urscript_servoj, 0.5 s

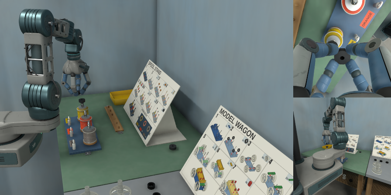R joints -4 -71 -1 119 -1 61 -102, 300 305 979, 0 1 -100, -100 4 0, 27, tips 0 -22 156, 22 0 157, 0 23 157, -23 0 157. Torso joints 570. Base. Camera 579 -1131 1544, 3 92 -39, 100 -4 0
servoj([-0.0693, -1.2477, -0.0174, 2.0834, -0.0095, 1.0669, -1.7754])
rq_move(213)
set_thumb([0.000, -0.022, 0.156])
set_index([0.022, 0.000, 0.157])
set_middle([0.000, 0.023, 0.157])
set_ring([-0.023, 0.000, 0.157])
set_torso([0.570])
set_base([0.000, 0.000, 0.0000])

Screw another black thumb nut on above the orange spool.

servoj([0.1369, -1.2398, -0.0830, 2.2630, -0.0048, 0.9637, -2.0974])
rq_move(236)
set_thumb([0.000, -0.013, 0.152])
set_index([0.005, 0.000, 0.148])
set_middle([0.000, 0.007, 0.149])
set_ring([-0.005, 0.000, 0.148])
